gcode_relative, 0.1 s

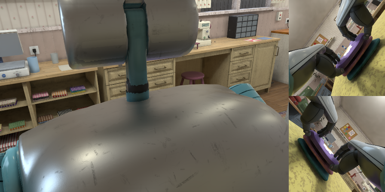R 540 -67 69, 71 0 -71, 68 28 68, 28, tips 15 26 124, 21 69 125, 4 68 125. L 542 54 69, 71 0 -71, -68 28 -68, 28, tips 15 -26 124, 21 -69 125, 4 -68 125. Base. Camera -214 147 547, 83 -41 -38, -46 -89 -5

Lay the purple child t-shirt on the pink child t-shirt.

T1 G91 G1 X-1.9 Y0.2 Z0.8 A0.0 B0.0 C0.0 S26.8
T2 G91 G1 X-2.3 Y-0.1 Z1.0 A0.0 B0.0 C0.0 S27.8
T2 M100 (thumb) -0.2 -1.4 -0.2
